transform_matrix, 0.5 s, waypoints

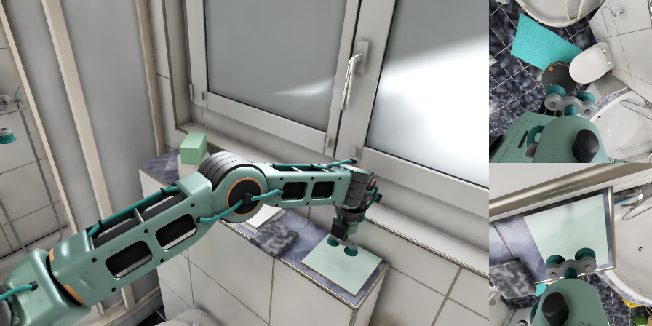R 395 -820 59, -1 0 -100, -71 -71 1, 40. L 455 -57 332, 0 0 -100, 0 -100 0, 40. Camera -200 -547 668, 85 -4 -52, -4 -100 1
right matrix: 0.708 -0.707 -0.005 0.395 -0.707 -0.708 -0.003 -0.820 -0.001 0.006 -1.000 0.059; gripper: 0.040
left matrix: 1.000 0.000 0.000 0.455 0.000 -1.000 0.001 -0.057 0.000 -0.001 -1.000 0.332; gripper: 0.040

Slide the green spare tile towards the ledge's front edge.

right matrix: 0.707 -0.707 -0.006 0.391 -0.707 -0.707 -0.006 -0.825 0.000 0.008 -1.000 0.011; gripper: 0.000
left matrix: 1.000 0.000 0.000 0.455 0.000 -1.000 0.000 -0.056 0.000 0.000 -1.000 0.332
